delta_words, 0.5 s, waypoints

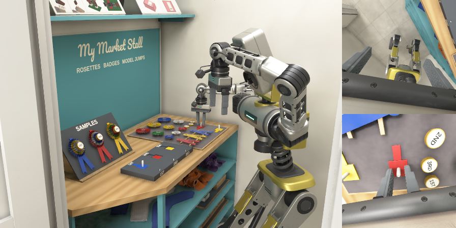R 179 639 2044, 0 100 0, -94 0 35, 24. L 177 342 1289, 0 100 0, -24 0 97, 110. Base. Camera 1533, 0 27 96, 100 0 0

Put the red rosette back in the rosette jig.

R up 9 close 24 L right 0 B500500500
